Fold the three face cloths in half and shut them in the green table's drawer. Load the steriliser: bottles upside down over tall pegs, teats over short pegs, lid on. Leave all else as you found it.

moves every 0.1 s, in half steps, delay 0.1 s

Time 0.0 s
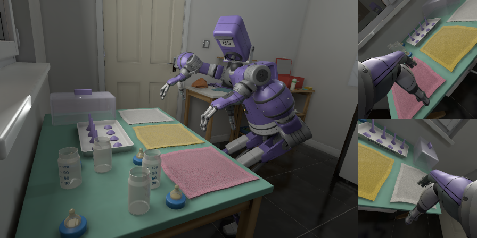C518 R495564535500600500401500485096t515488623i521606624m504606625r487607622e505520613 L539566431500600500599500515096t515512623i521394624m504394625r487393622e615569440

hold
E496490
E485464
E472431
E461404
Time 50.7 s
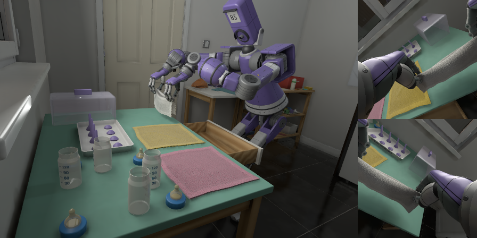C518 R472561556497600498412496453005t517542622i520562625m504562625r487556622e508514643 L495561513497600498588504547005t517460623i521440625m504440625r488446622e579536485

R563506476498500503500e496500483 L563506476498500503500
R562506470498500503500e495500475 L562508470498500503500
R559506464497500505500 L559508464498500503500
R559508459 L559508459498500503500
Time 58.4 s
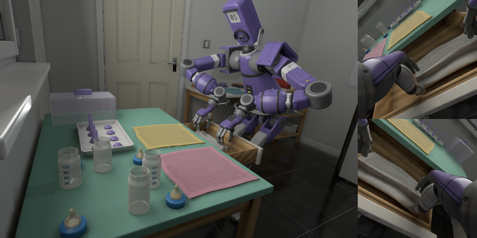C518 R541605539500600500412500453049t515515625i521579626m504579625r487579622e513527598 L564604496500600500588500547049t514486625i521421626m504421626r487421622e648536469

R496446495t500495500i500504500m500504500r500504500 L496446495t501504500i500496500m500496500r500496500
R489436488t501498500i500501500m500501500r500501500 L489436488t501502500i500498500m500498500r500498500
R478432479t501494500i500506500m500506500r500506500 L477430480t500505500i500495500m500495500r500495500
R468426472t500498500i500502500m500502500r500502500 L466426471t500502500i500498500m500498500r500498500
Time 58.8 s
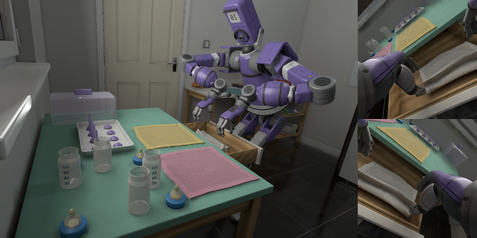C518 R540592538500600500412500453055t515512625i521582626m504582625r487582622e511520599 L563592494500600500588500547056t515489625i521418626m504417625r487417622e648530467

R459432467t500493500i500507500m500507500r500507500 L458432469t500506500i500494500m500494500r500494500
R458442469 L457442470
R473468483 L474468481
R490488494
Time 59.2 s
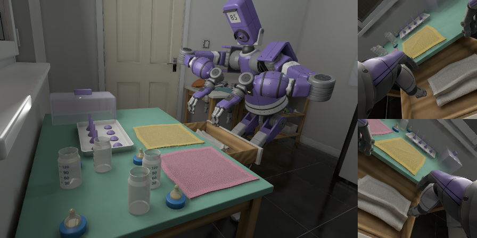C518 R531578531500600500412500453069t515505625i521589626m504589625r487589622e510510601 L554578488500600500588500547068t515494625i521411626m504411626r487411622e644528465

hold
hold
hold
L500500500
R498510499t500503500i500497500m500497500r500497500 L497508501t500499500r500503500
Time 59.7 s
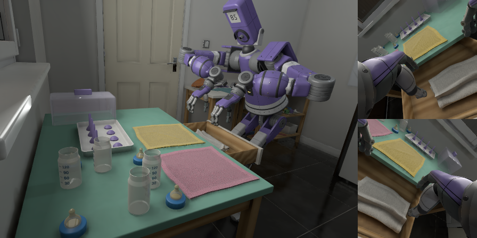C518 R531578531500600500412500453070t515504625i521589626m504589625r487590622e510509601 L554578488500600500588500547069t515495625i521411626m504411625r487410622e644527465

R494526498501500498500t500506500m500498500 L490524501501500498500t500493500i500503500m500502500
R488540500502500497500t500500499i500499500r500499500 L486540500502500497500t500499500i500502500r500502500
R487550501503500495500t500503500i500496500m500495500r500495500 L483548501503500495500t500496500i500504500m500505500r500505500e479524503
R486552500502500494500t500503500 L483552501503500495500t500497500i500504500m500505500r500505500e476524504
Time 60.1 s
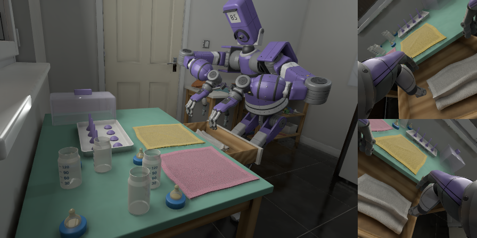C518 R529584531502600501412502453065t515507624i521587626m504587625r487587622e510512601 L552584488502600501588497547064t515492625i521413626m504413626r487413622e642531466

R486556500502500494500t500505500m500495500 L481554500502500494500i500504500m500505500r500505500
R488552500502500497500i500496500m500495500r500495500 L486554500500500496500t500497500i500505500m500505500r500505500
R491556499502500497500t500504500i500495500m500495500r500495500 L488556500502500497500t500496500i500505500m500505500r500505500
R494556498t500504500 L494556498i500505500m500504500r500503500
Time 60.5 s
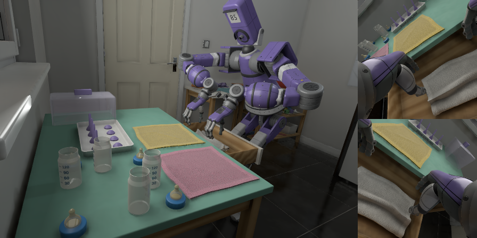C518 R527596531506600504412507453055t515512624i521582626m504580626r487581622e510518602 L548596488506600503588493547054t515488625i521419626m504419626r487420622e637537467

R497556498501500498500t500504500i500497500 L497556498501500498500t500497500
R497550498t500505499i500497499m500498499 L498552499t500495499i500503499m500502499
R497540498t500501500i500499500m500499500 L496540500t500489498i500506499m500504499
R498530499498500499500 L498532499t500499500i499500500m500501500
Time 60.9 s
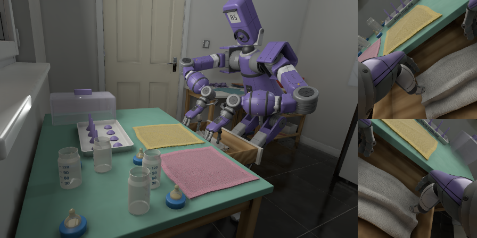C518 R526608530507600504412508453045t515517624i521577625m504577625r487578622e511525601 L548608488508600504588491547044t515483624i521424625m504423625r487422622e635542469

R500524500t500499500 L500524500i500498501
R500520500 L500520500t500505501
R500516500 L500516500m500499500
R500512500 L500512500
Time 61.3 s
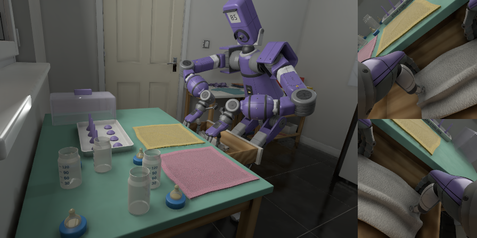C518 R526613530508600504412509453046t515516624i521578626m504577625r487578622e512529601 L547613488508600504588491547044t515483624i521423626m504424625r487422622e634545470

R500510500 L500510500t500501500m500499500
R502512501 L500510500
Rm500501500 L502510501
Ri500501500 Li500499500
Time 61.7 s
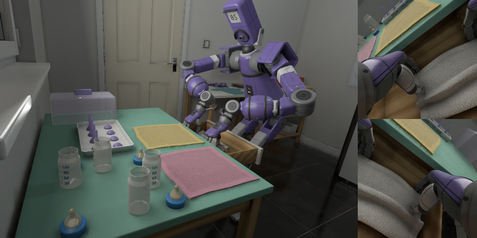C518 R526614530507600503412507453046t515515624i521577625m504576625r487578622e513530601 L547614488507600504588492547045t515484624i521424625m504423625r487422622e634546471

Rt500501501 Lm500499501
hold
Rt500503500i500499500m501500500r500495500 Lt500498500i500501500m501500500r500505500
R501508503t501509499i500495500m500497500r500493500 L502506501t501492499i500504499m500502499r500507500
R501506503t501518497i500490499m500495499 Lt501484498i500509499m500504499
Rt502527493i500484497m500492498r500496500 Lt502476495i500514498m500507499
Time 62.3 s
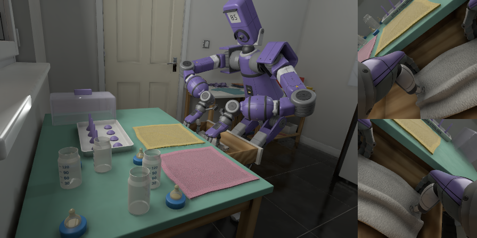C518 R525614530507600503412508453042t515519624i521576625m504575625r487573622e513530601 L547614488507600504588492547041t515481624i521425625m504424625r487427622e634546471

Rt502523494i500485497m500492498r500496500 Lt502477494i500513498m500507499r500503500
Rt501510498i500493499m500494500r500495500 Lt501488497i500507499m500506500r500505500
Rt500498502i500499501r500494500 Lt500499501i500502500m500504500r500506500
Rt499495502i500500501r500495500 Lt499504502r500505500
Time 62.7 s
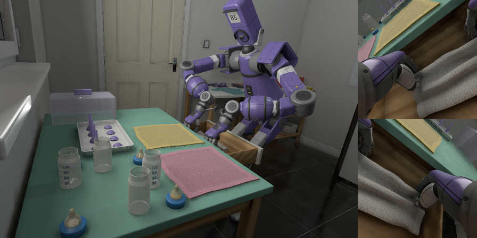C518 R526614530508600504412508453010t516540620i521562623m504567624r487568622e513530601 L547614488507600504588492547011t516461620i521437624m504432624r487432622e634546471

Rt499493503i500502501m500500501r500499500 Lt499507503i500498501m500500501r500501500
R500504500t499488503i500506501m500503501r500504500 Lt499512503i500494501m500497501r500496500
Rt499485503i500508501m500505501r500507500 Lt499515503i500492501m500496501r500493500
Rt499485503m500505501 Lt499514503
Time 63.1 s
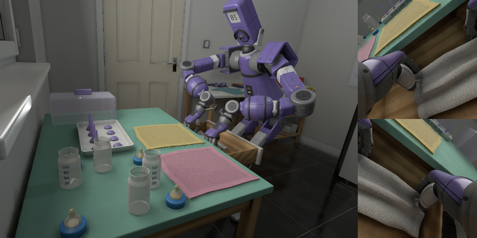C518 R525614530508600503412508453017t516534622i521566625m504567625r487567622e513530601 L547614488507600504588492547018t516466622i521434625m504432625r487432622e634546471

Rt499487502i500505501m500504501 Lt500513502i500497501m500498500
Rt499489502i500504501m500503501 Lt500511501m500498500
Rt500491501i500504501m500503500 Lt500509501m500499500
Rt500498500i500502500m500501500r500498500 Lt500502500i500501500m500502500r500502500
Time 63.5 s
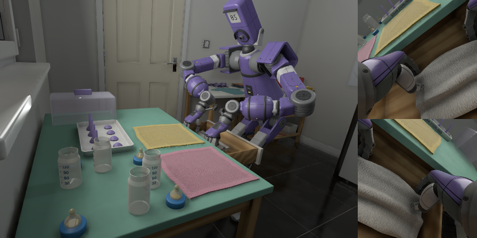C518 R526614530508600503412508453034t515522624i521570625m504571625r487571622e513530601 L547614488507600504588492547034t515479624i521430625m504429625r487428622e634546471

Rt501507499i500498500m500498500r500494500 Lt501493500i500502500m500501500r500506500
Rt501513498i500495499m500496499 L503506499t501486498i500506499m500503500
Rt502519496i500492498m500495499 Lt502480496i500509498m500503499
Rt502518496i500492498m500496499 Li500508498m500504499r500502500
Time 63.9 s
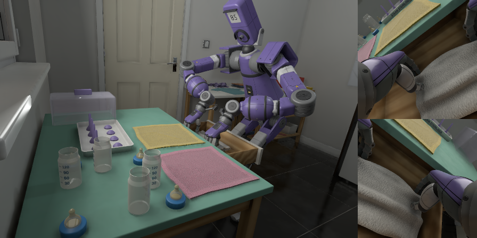C518 R526614530508600503412508453027t515527624i521567625m504569625r487566622e513530601 L547614488507600504588492547026t515473624i521433625m504431625r487433622e634546471

Rt501513497i500494499m500496499r500498500 Lt501491498r500503500
Rt501506499r500498500 Lt500498500i500501500m500502500r500503500
Rm500497500r500497500 Lt500499500i500502500m500502500r500503500
Rr500497500 Lt500497500m500502500
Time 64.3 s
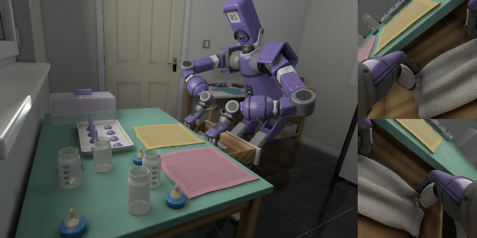C518 R526614530508600504412509453010t516538621i521561624m504565624r487564622e513530601 L547614488507600504588492547011t516462621i521438624m504434624r487437622e634546471

Rt501505499i500496499m500497500r500497500 Lt501495499i500504500m500503500r500502500
Rt501507498i500495499m500497499 Lt501490497i500506498m500504499r500502500
Rt501510497i500493499m500496499r500498500 Lt501488496i499509498m500505499r500502500
Rt502515494i499491497m500495498 Lt501486495i499509497m500506499r500502500
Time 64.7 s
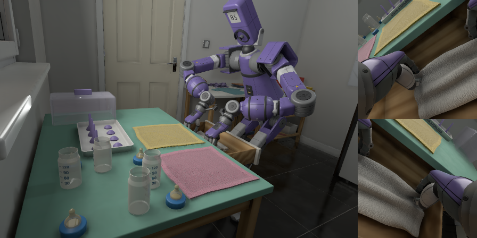C518 R526614530508600504412508453007t516539621i521560624m504562624r487561622e513530601 L547614488507600504588492547007t516460621i521440624m504437624r487439622e634546471

Rt502518493i499489497m500494499r500498500 Lt502484493i499511496m500506498r500502500
R500506500t502520492i499488496m500494499 Lt502482492i500513495m500506498r500502500
Rt502519491i500487495r500498500 Lt503482492i500514495m500506498r500502500
Rt503521491i500486495m501493498r500497500 Lt503481491
Rt503521490 Lt502481491i499515495m501507498r500502500
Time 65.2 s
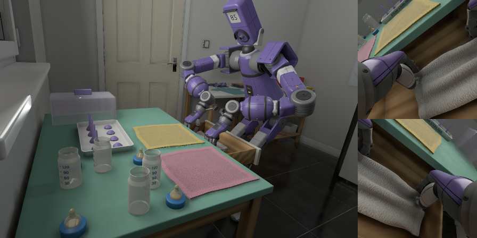C518 R526614530508600504412508453003t516541621i521559624m504560624r487558622e513530601 L547614488507600504588492547002t516457621i521441624m504440624r487442622e634546471

Ri499485494 Lt502480491
Rt502522490m500492497r500499500 Li499516494r500502500
Ri498485494 Lt502479490m500507497
Rr500499500 Li498517494m500508497r500502500
Rt502523489i498484494 Lt502479490
hold
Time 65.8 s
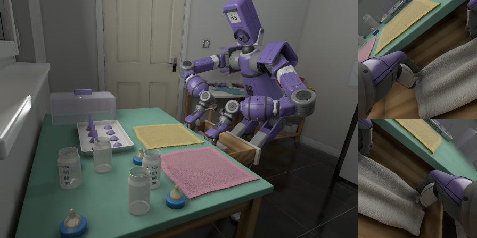C518 R526614530508600503412508453003t516541622i521559624m504559625r487555622e513530600 L547614488507600504588492547001t516457622i521441625m504441624r487445622e634546471

R499506502m501492497r500499500 Lt503478489i499518493
Li500518493r500501500
Lt503477489
Rm500492497
Lm500508497
hold
Ri500483494
hold
R499502502t503524489i500483493m501492496r500499500 L502502501
R501494503m501491497 L502494501500500500500
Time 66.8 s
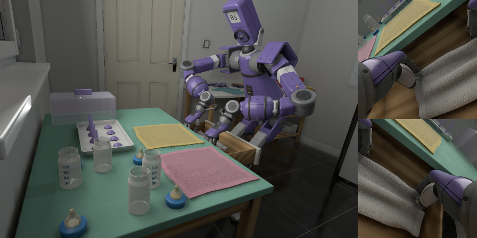C518 R526614530508600503412508453002t515541622i520558625m504558625r487555622e513530601 L547614488507600504588492547001t516458622i522441625m504442625r488446622e634546471

R501484503501500503500i499483493 L502484501499500502500
R500476500500500504500m500491496r500499499 L500474500498500503500e504484493
R502470501497500505500t503525488i499482493m500491496 L500468500497500505500e505480492
R503470502r500499500 L502468501
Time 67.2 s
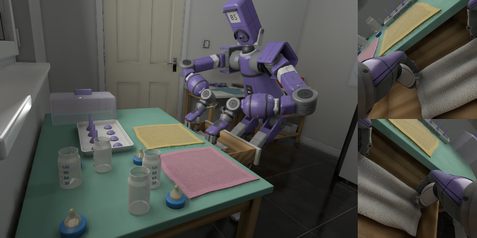C518 R526610530505600503412506453002t515541622i520559625m504558625r487553622e512528601 L547610488505600503588494547001t516458622i522441625m504442624r488446622e635544470

R503470502499500502500m501491496 L505470503499500502500r500501500
R503470502499500502500 L504472500499500502500
R505470503499500502500 L503470502499500502500
R506470502499500502500m500490496 L505470503499500502500
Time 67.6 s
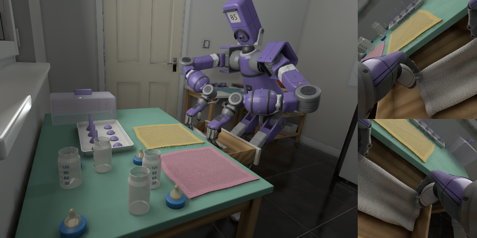C518 R527603531504600502412504453002t515541622i520559626m504558625r487553622e511524602 L548603488504600502588496547001t516458622i522441625m504442624r488447622e637541469

R503470502501500503500 L505470503499500502500
R505470503501500503500i500481492 L505470503499500502500
R505472503499500502500r500499500 L505472503499500502500
R506472502499500502500t504526488 L506472502499500502500
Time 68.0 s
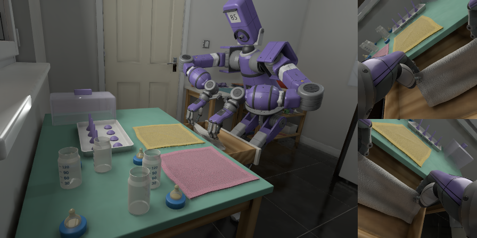C518 R528596532502600501412502453002t515541622i520559626m503558625r487553622e510521602 L549596489502600501588498547001t516458622i522441625m504442625r488447622e638538468

R504474500499500502500 L504474500501500503500
R502478501499500502500 L503478502501500503500
R502484501 L502486501
R502494501 L500494500
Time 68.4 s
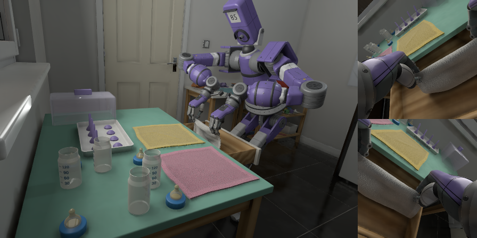C518 R528591532500600500412500453002t515542623i520559626m503558626r487552622e510518602 L550591489500600500588500547001t516458622i522441625m504442625r488447622e640535467

hold
L500500500
hold
hold
